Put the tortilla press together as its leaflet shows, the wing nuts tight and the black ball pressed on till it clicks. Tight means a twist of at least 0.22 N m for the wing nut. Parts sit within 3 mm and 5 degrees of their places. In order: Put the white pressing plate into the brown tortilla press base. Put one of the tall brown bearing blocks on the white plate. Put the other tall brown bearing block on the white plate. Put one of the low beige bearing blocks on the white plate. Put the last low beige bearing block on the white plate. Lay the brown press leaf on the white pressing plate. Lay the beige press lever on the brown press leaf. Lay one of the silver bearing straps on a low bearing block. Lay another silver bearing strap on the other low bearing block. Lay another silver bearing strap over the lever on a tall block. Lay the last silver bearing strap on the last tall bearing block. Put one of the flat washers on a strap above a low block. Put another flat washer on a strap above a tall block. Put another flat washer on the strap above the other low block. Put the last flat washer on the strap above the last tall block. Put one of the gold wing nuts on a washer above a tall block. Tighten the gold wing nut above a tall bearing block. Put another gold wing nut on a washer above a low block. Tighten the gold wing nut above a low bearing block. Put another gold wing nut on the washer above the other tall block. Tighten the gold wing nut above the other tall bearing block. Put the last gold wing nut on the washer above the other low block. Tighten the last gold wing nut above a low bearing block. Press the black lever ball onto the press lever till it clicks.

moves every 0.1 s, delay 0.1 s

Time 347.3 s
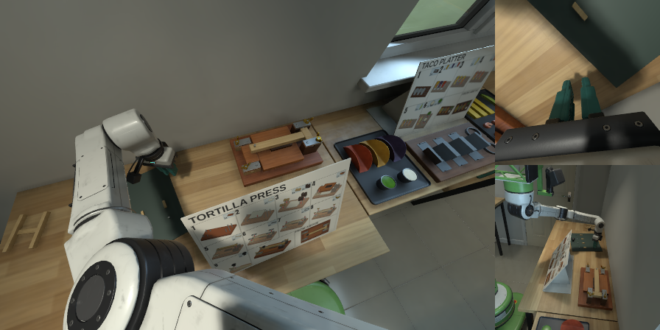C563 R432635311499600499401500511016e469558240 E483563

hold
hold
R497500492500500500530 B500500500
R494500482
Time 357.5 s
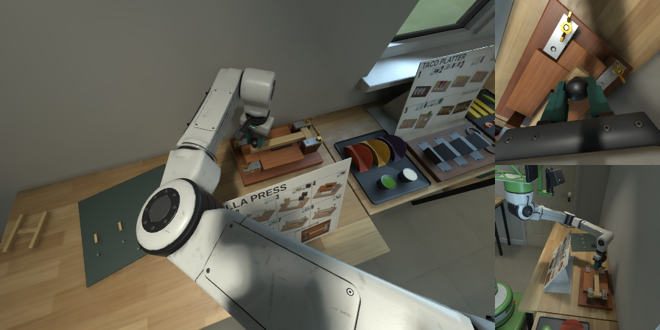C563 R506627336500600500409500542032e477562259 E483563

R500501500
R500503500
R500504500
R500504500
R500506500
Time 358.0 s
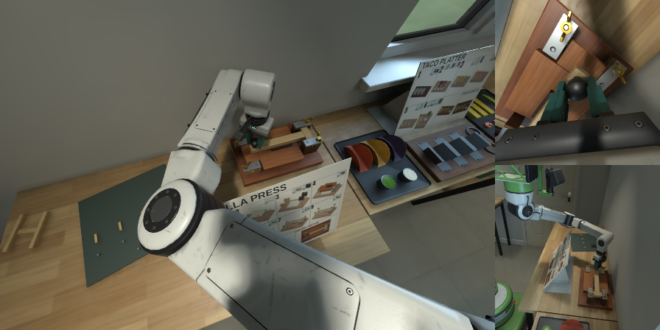C563 R506628336500600500409500542032e477563259 E483563

R500507500
R500509500
R500510500
R500500500
hold
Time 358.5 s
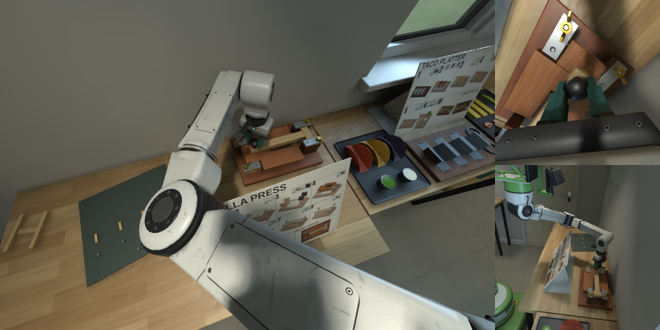C563 R506628337500600500409500542032e478563259 E483563

hold
hold
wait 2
R500499499
R500497498
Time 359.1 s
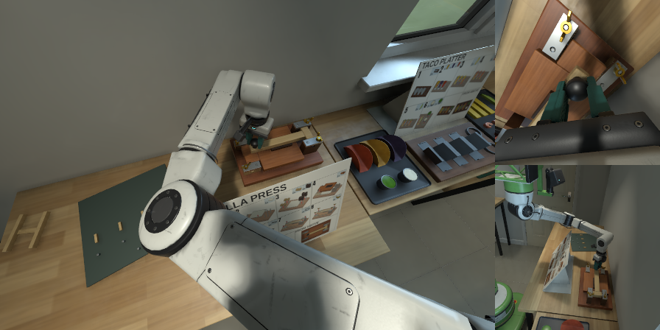C563 R506628336500600500409500542032e478563259 E483563

R500495498
R500495499
R500496499
hold
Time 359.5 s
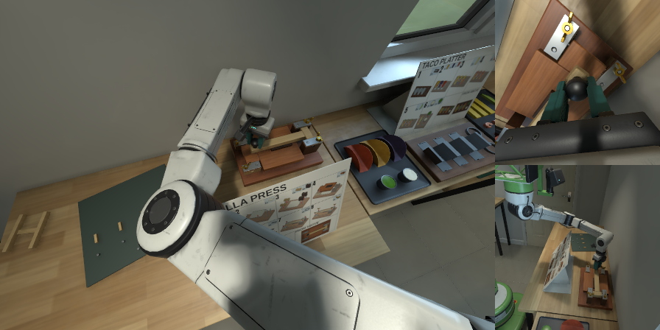C563 R506627336499600500409499541032e477563259 E483563

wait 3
R500500499
R500501499
R499502499
R499502499500500500514
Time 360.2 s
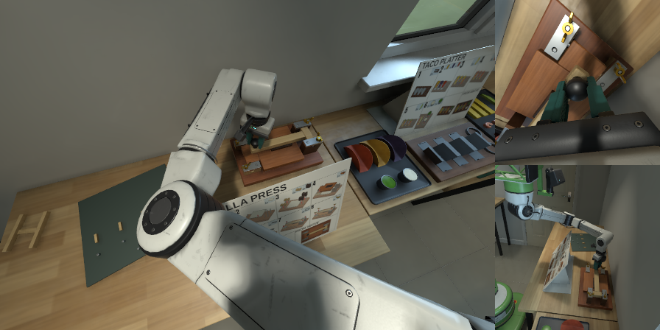C563 R507627336500600500409500542032e477563258 E483563

hold
hold
R500500500
hold
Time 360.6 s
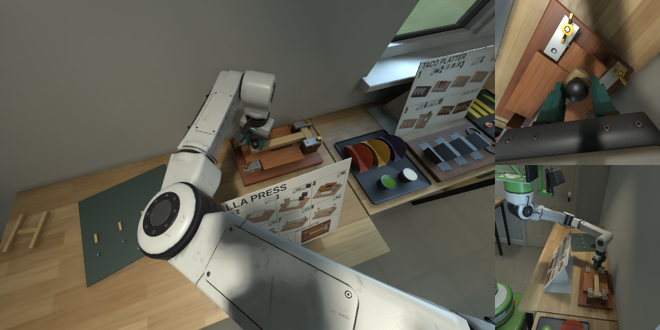C563 R506628336500600501409500542044e477563258 E483563

hold
R500498500500500500514
R500490500
R500479500
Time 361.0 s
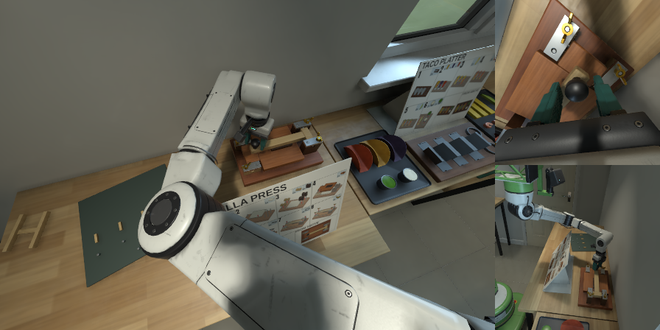C563 R506628336500600500409500542055e477563258 E483563

R500466500
R500458499e493479504
R500458499e493477504
R500465500e495481504
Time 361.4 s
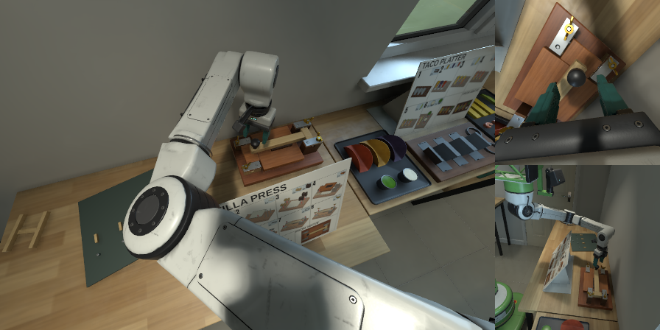C563 R506615336500600501409499542060e475558259 E483563

R501475500e497487503
R501483500
R500491500
hold
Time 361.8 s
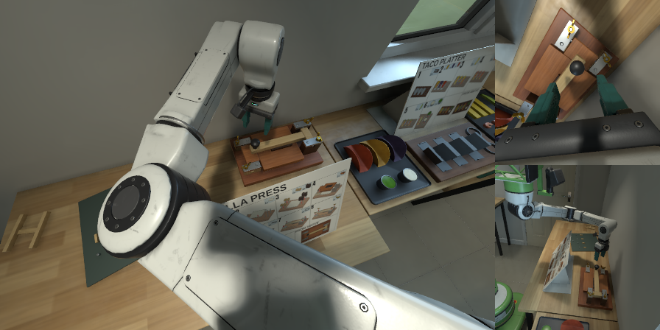C563 R506604336500600501409500542060e473551260 E483563

hold
hold
hold
hold
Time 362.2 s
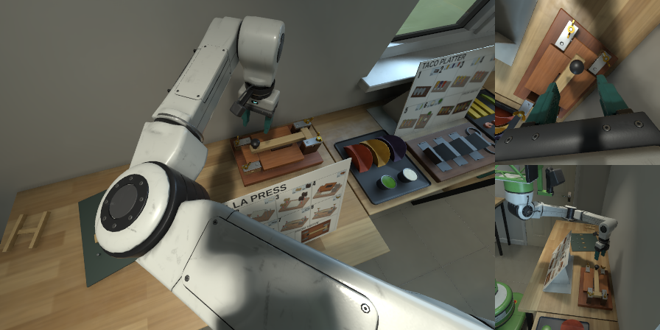C563 R506603336500600500409500542060e473551260 E483563

hold
hold
hold
hold
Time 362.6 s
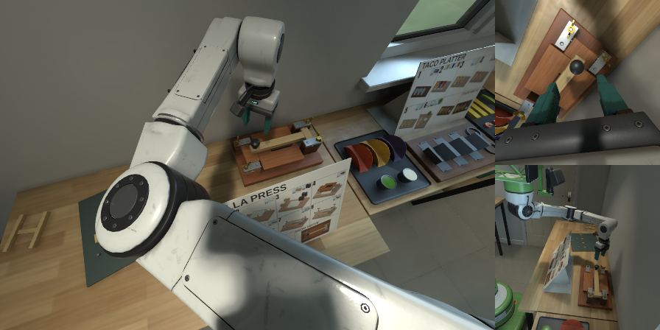C563 R506603336500600500409500542060e473551260 E483563

done
